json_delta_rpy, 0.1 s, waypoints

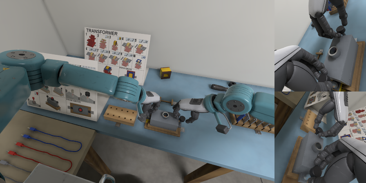R 437 -96 101, 1 0 -100, 36 93 0, 28, tips 15 25 125, 24 68 125, 6 68 125. L 438 48 99, 0 1 -100, -79 62 1, 16, tips 20 -32 124, 25 -62 125, 6 -63 124. Base. Head 15 48. Camera 120 21 578, 65 17 -74, 26 -97 0

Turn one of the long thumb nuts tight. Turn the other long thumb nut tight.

{"right": {"position": {"x": -0.2, "y": -0.7, "z": -1.0}, "rotation": {"roll": -0.1, "pitch": 0.0, "yaw": -0.4}, "grip": 0.28, "thumb": {"thumb_x": 0.2, "thumb_y": 0.2, "thumb_z": 0.0}, "index": {"index_x": 0.0, "index_y": 0.2, "index_z": 0.0}, "middle": {"middle_x": 0.0, "middle_y": -0.2, "middle_z": -0.1}}, "left": {"position": {"x": 1.1, "y": -0.6, "z": 0.8}, "rotation": {"roll": -0.7, "pitch": 0.3, "yaw": -21.1}, "grip": 0.00, "thumb": {"thumb_x": -4.4, "thumb_y": -16.0, "thumb_z": -5.0}, "index": {"index_x": -2.0, "index_y": 9.0, "index_z": -2.8}, "middle": {"middle_x": -0.1, "middle_y": 6.5, "middle_z": -2.5}}, "base": {"forward": 0.0, "left": -0.6, "turn_left": 0.0}}
